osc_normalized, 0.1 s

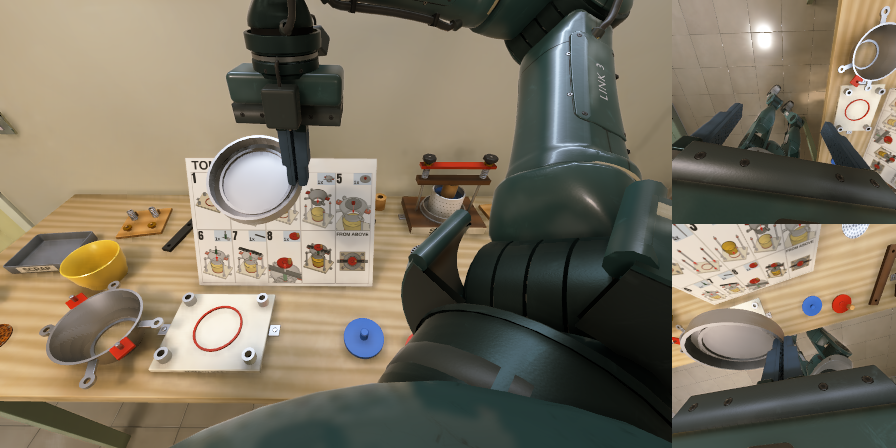R 333 -234 366, 1 0 -100, -76 -65 0, 3. L 333 236 318, -1 0 -100, 50 -87 0, 110. Base. Head -45 42. Camera 88 -59 546, 53 -53 -67, -71 -71 0

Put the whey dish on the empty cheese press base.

[0.000, 0.000, 0.000, 0.000, 0.000, 0.000, 0.99, 0.000, 0.000, 0.000, 0.000, 0.000, 0.000, -1.00, 0.044, 0.001, -0.070, 0.000, 0.000]
